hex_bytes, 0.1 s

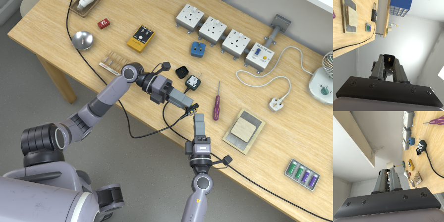R 140 1040 358, -2 0 100, -3 100 0, 13. L 105 1026 400, 85 2 -52, 1 -100 -1, 27. Camera 1248, 3 94 34, 100 -4 0

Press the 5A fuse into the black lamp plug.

7FF80080080080C800FFF800800800800800800FD4
